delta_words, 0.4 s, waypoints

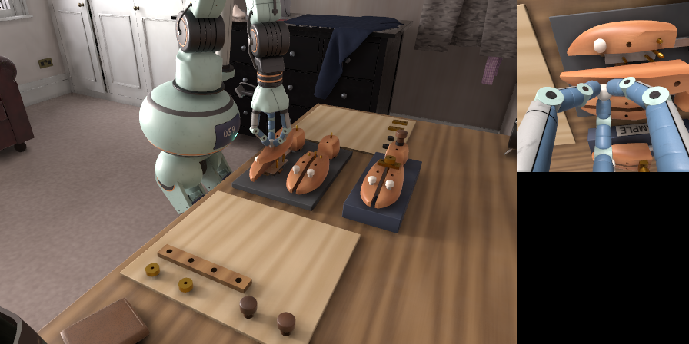R 31 407 883, 3 100 4, 90 -5 44, 10, tips 0 -11 145, 12 6 146, -12 8 145. Base. Camera 538, 0 49 87, 100 0 0

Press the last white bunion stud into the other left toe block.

R down 16 away 1 cw 1 tipleft 1 close 10t500515492i479489486m519488488
